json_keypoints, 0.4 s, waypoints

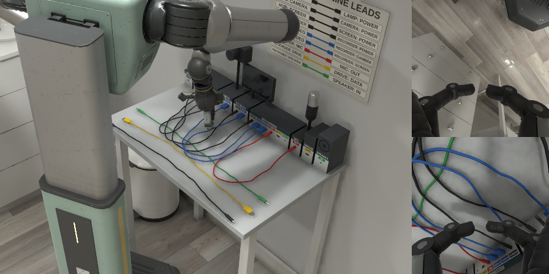R 391 -190 61, 15 -16 -98, 96 27 10, 15, tips 0 -17 129, 23 102 130, 0 15 130, -23 102 129. L 227 366 62, 3 22 -98, -95 -30 -10, 14, tips 0 17 129, 23 -103 129, 0 -15 131, -23 -101 131. Base. Camera -1022 -718 1156, 74 29 -61, 38 -93 2
{"right": {"points": [372.8, -171.1, 178.5, 373.9, -194.6, 59.6, 407.3, -185.3, 63.2], "thumb": [0.0, -17.1, 128.9], "index": [23.0, 102.1, 129.7], "middle": [0.0, 15.4, 130.1], "ring": [-23.0, 102.2, 129.0]}, "left": {"points": [222.5, 340.5, 179.2, 210.4, 361.3, 60.4, 243.0, 371.7, 63.9], "thumb": [0.0, 16.9, 128.9], "index": [23.0, -103.1, 128.7], "middle": [0.0, -15.1, 130.5], "ring": [-23.0, -100.6, 131.0]}, "base": [0.0, 0.0, 0.000]}

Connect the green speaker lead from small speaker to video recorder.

{"right": {"points": [373.5, -172.5, 178.0, 374.5, -195.8, 59.0, 408.0, -186.5, 62.6], "thumb": [0.0, -16.9, 128.9], "index": [23.0, 102.1, 129.6], "middle": [0.0, 16.4, 130.0], "ring": [-23.0, 101.9, 129.6]}, "left": {"points": [224.0, 338.3, 179.1, 212.0, 359.9, 60.4, 244.2, 370.5, 64.0], "thumb": [0.0, 16.6, 128.5], "index": [23.0, -103.3, 128.3], "middle": [0.0, -15.2, 130.8], "ring": [-23.0, -103.3, 128.4]}, "base": [2.1, -7.1, -0.159]}
